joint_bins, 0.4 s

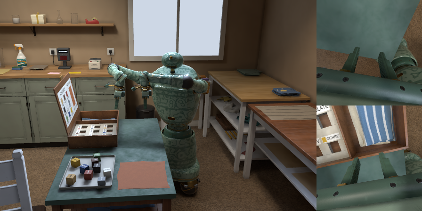R joints 140 39 -112 92 -111 109 -106, 597 -249 155, 9 -14 -99, -87 -49 -1, 43. L joints 129 -1 -91 82 146 -112 58, 497 -70 152, 0 0 -100, -87 -50 0, 43. Torso joints 143. Base. Camera 2204 815 834, -86 -39 -33, -42 91 1

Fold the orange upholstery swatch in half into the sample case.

128 127 128 128 128 128 129 101 128 129 128 130 128 128 128 99 128 133 137 128
